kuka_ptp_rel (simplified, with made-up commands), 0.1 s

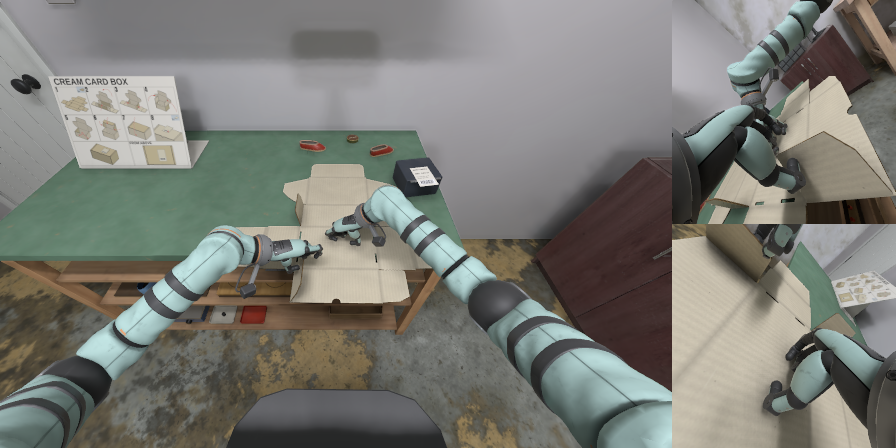R joints 50 15 -33 66 83 -79 -20, 540 -13 820, 0 0 -100, 26 97 0, 22, tips 13 15 90, 14 62 90, 5 37 61. L joints 24 36 -28 110 83 -60 -12, 439 74 875, 14 -33 -93, -38 85 -36, 26, tips 13 -13 90, 14 -66 92, 5 -37 62. Torso joints 267. Base. Head 1 44. Camera 125 2 1390, 65 1 -76, 1 -100 0

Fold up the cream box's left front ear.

R: GRIP(25.1)
L: PTP_REL {A1 0.19, A2 -1.97, A3 -0.75, A4 -1.07, A5 -2.08, A6 -0.55, A7 0.52}
L: GRIP(25.0)
